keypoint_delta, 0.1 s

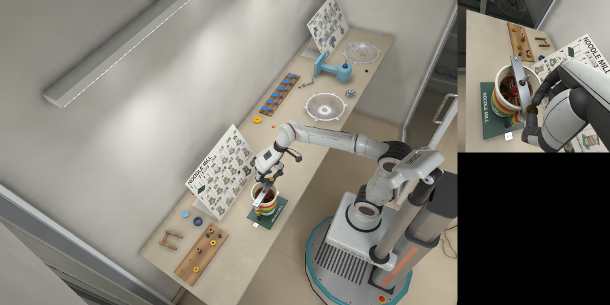R -6 1338 805, 7 100 -4, -95 6 -30, 9, tips 24 44 155, 26 84 156, 9 64 89, -14 60 80, -31 59 72. Base. Camera 1527, -13 80 59, 99 16 0

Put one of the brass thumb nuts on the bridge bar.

R503500501489502491504500506t501506498i501495498m500500500r500500499l501500500
